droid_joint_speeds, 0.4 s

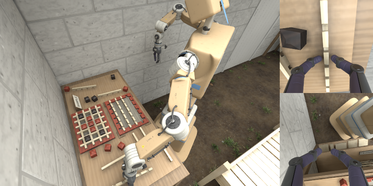R joints 103 14 -110 103 -71 8 39, 360 -136 980, 0 0 -100, -76 65 0, 20, tips 0 -19 146, 0 18 147. L joints 114 118 -135 62 -56 0 6, 36 744 837, 8 12 -99, -83 55 0, 21, tips 0 19 146, 0 -19 147. Torso joints 580. Base. Camera -111 870 1718, 37 -58 -73, -84 -55 1

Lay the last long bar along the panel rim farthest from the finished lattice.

[0.00, 0.00, 0.00, 0.00, 0.00, 0.00, 0.00, 0.83, 0.000, 0.000, 0.000, 0.000, 0.000, 0.000, 0.00, 0.00, -0.01, 0.03, 0.00, -0.04, 0.02, 0.92, 0.000, -0.015, -0.001, 0.000, 0.011, -0.001, 0.000, 0.000, 0.000, 0.000]
